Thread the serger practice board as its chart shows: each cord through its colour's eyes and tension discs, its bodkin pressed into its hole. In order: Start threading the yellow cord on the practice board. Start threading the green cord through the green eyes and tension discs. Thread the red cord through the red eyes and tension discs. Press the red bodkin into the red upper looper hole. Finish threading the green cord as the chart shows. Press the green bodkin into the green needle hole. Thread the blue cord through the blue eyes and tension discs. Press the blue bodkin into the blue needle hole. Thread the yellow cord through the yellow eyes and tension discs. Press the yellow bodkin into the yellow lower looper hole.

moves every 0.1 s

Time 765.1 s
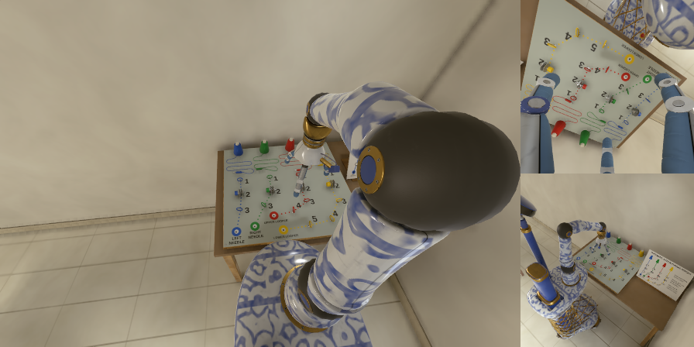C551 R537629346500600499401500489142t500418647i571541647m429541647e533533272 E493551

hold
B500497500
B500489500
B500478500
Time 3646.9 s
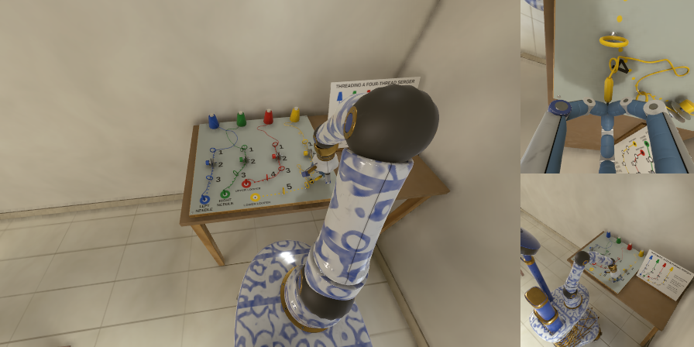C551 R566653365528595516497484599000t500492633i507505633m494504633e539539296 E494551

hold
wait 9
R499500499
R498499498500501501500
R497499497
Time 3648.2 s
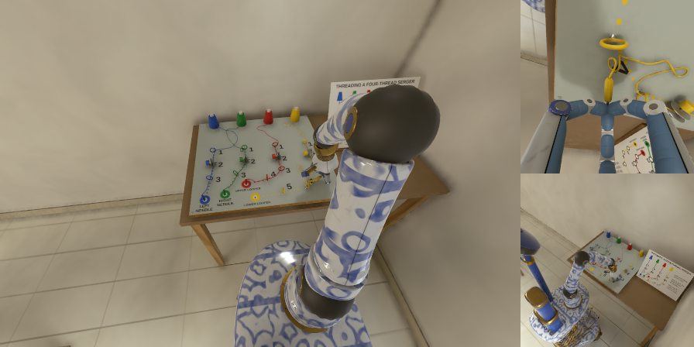C551 R566653365527595516498484599000t500492633i507505633m494504633e539539296 E494551

R496499497
R496498498
R496498498499500501500
R496499497
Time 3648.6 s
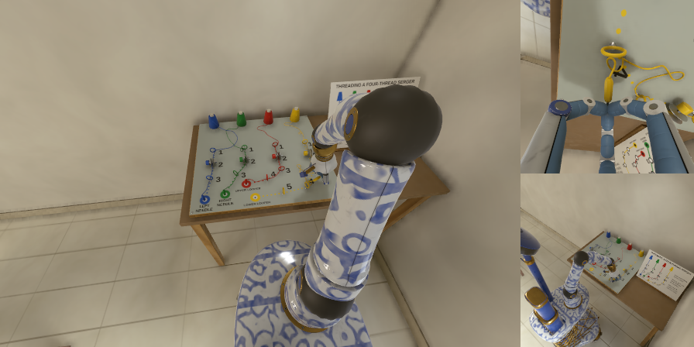C551 R564652364527595515498485599000t500492633i507505633m494504633e538538294 E494551

R496500497
R496500497500501500500
R496500498
R495500498
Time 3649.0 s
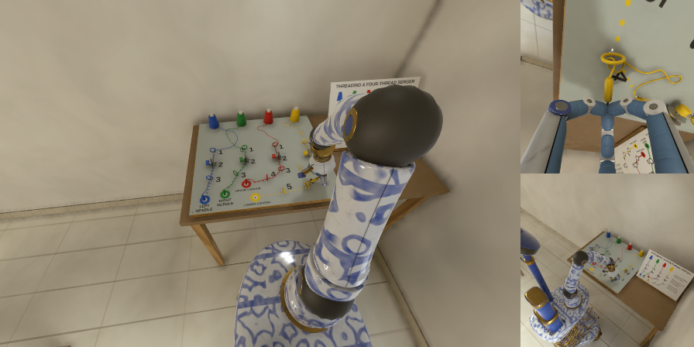C551 R562652362527595515499485599000t500492633i507505633m494504633e538538294 E494551

R495500498
R497500498
R498500499
hold
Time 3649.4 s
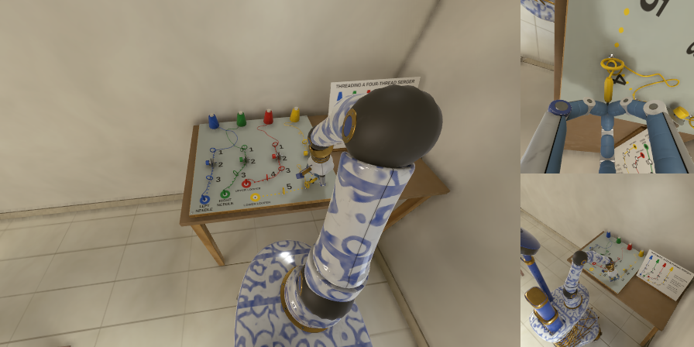C551 R561652362527595515499485599000t500492633i507505633m494504633e537538293 E494551

R499500500
hold
hold
hold
R499500499500499501500
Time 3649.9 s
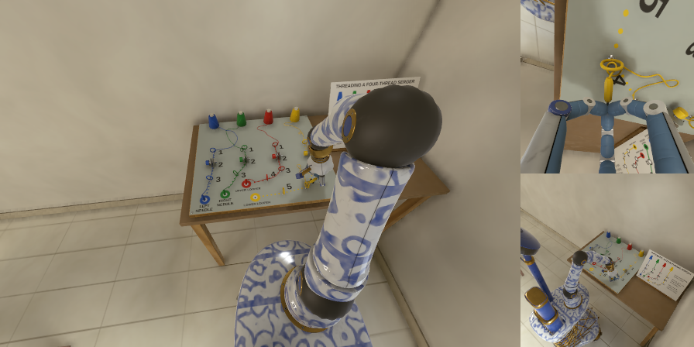C551 R560652362527595515499485599000t500492633i507505633m494504633e537538293 E494551

R498501499
R497502500499500502500
R497503500499499502500
R497503499499499501500
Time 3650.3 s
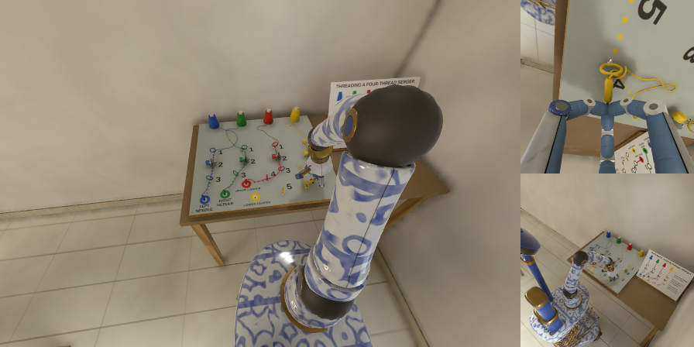C551 R559654361524596514498486599000t500492633i507505633m494504633e538538293 E494551

R496503498
R495503499500500501500
R495503498
R495502498499500501500
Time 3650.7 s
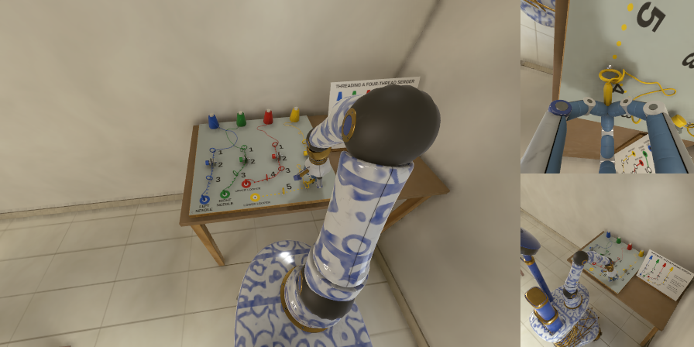C551 R558655361523596514498486599001t500493633i506506633m492505633e537538294 E494551

R495502498
R495502498
R494501497500500501500
R494501497
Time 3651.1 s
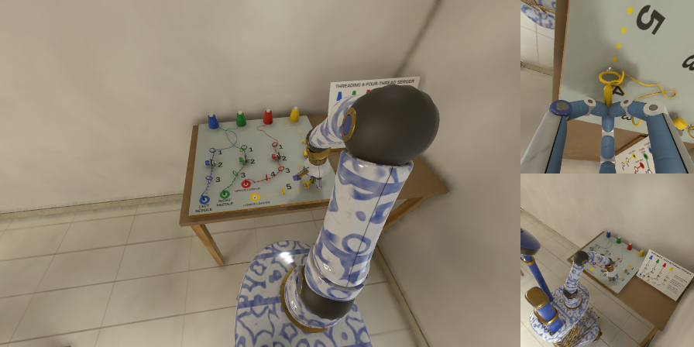C551 R557655361522597513498487599002t500493633i506507633m491507635e537538294 E494551

hold
hold
hold
hold
R497499499
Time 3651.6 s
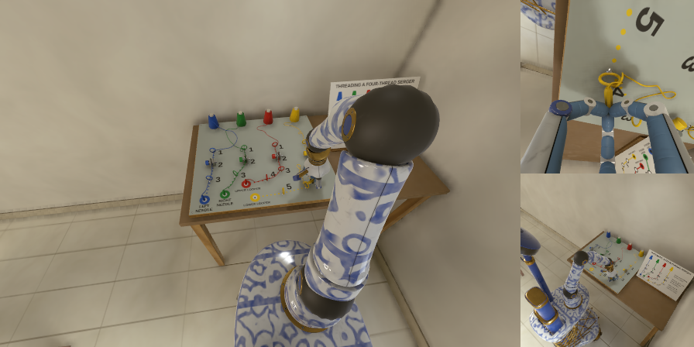C551 R557656361522597513498487599003t500493632i506508634m490507635e537538294 E494551

R498499499
R500499500
R503498502t500502499i498496497
R504498502i498497498
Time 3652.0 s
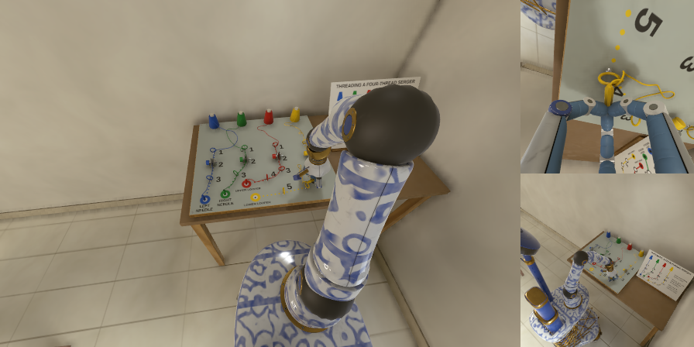C551 R557655361522597513498487599000t500493633i507505633m493504633e538538294 E494551

R505498502
R506498503
R505498503
R505498502
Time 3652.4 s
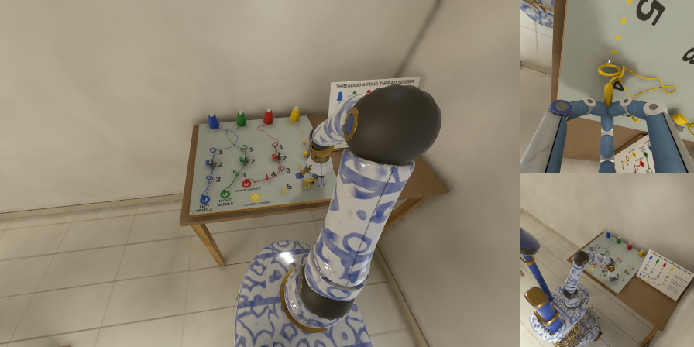C551 R559654362522597513498487599000t500493633i507505633m493504633e538539295 E494551

R505498502
R505498502
R505498502
R505498503
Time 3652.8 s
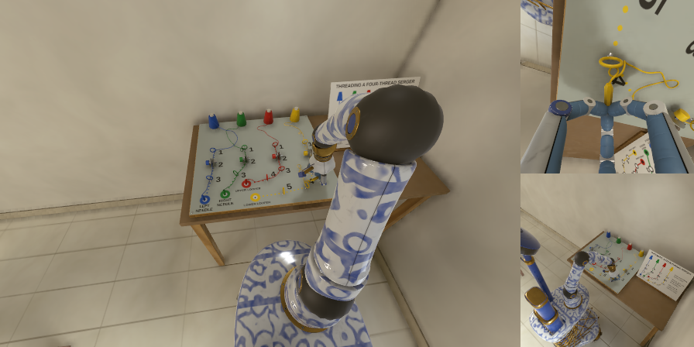C551 R562653363522597513498487599000t500493633i507505633m493504633e539539295 E494551

R505498503
hold
Ri497499498
hold
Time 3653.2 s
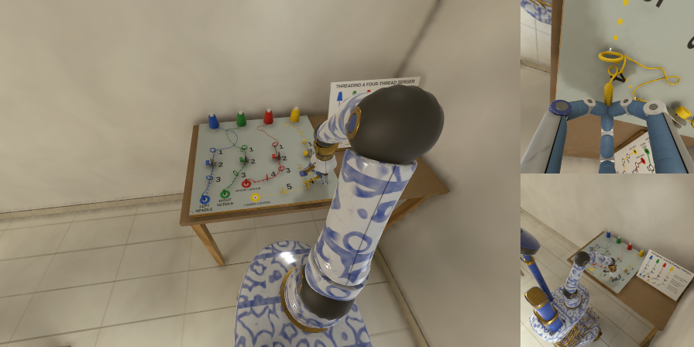C551 R563653364522597513498487599000t500493633i507505633m493504633e540539295 E494551

hold
hold
hold
R500497502500499499500
R501494503500498499500
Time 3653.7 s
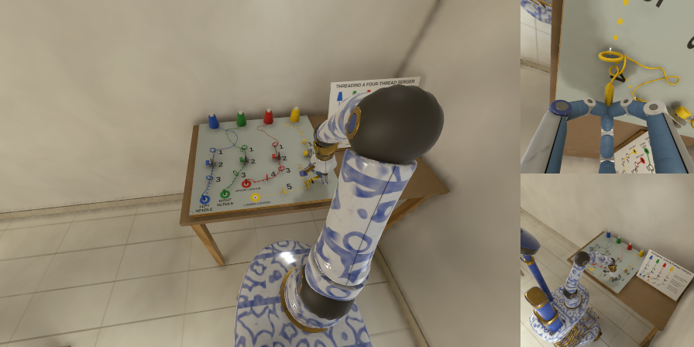C551 R563653364523597513498487599000t500493633i507506633m493504633e539539295 E494551

R502492504501497499500
R502490506502497498500
R502489507502496498500
R502488508501495497500
